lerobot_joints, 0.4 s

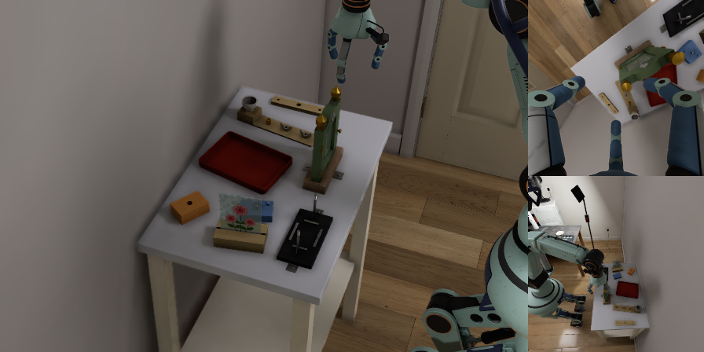R joints 14 7 84 3 78 -44, 446 -104 271, 0 0 -100, 87 49 0, 92, tips 0 -57 147, 45 26 146, -45 26 146. Torso joints 164. Base. Camera 43 1356 1315, 28 -68 -68, -92 -39 1
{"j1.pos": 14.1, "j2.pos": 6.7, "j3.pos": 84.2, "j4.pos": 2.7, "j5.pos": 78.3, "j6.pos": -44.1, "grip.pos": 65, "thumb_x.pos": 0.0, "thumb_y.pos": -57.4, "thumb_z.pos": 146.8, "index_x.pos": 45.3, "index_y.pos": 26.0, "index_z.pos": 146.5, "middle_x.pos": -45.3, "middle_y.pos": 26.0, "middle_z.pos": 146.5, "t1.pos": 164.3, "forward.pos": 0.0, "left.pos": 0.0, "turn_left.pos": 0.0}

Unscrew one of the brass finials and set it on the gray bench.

{"j1.pos": 14.6, "j2.pos": 6.2, "j3.pos": 84.7, "j4.pos": 3.1, "j5.pos": 78.2, "j6.pos": -25.2, "grip.pos": 66, "thumb_x.pos": 0.0, "thumb_y.pos": -54.5, "thumb_z.pos": 146.0, "index_x.pos": 47.7, "index_y.pos": 26.9, "index_z.pos": 146.3, "middle_x.pos": -47.7, "middle_y.pos": 26.9, "middle_z.pos": 146.3, "t1.pos": 164.3, "forward.pos": -0.1, "left.pos": 0.0, "turn_left.pos": 0.0}
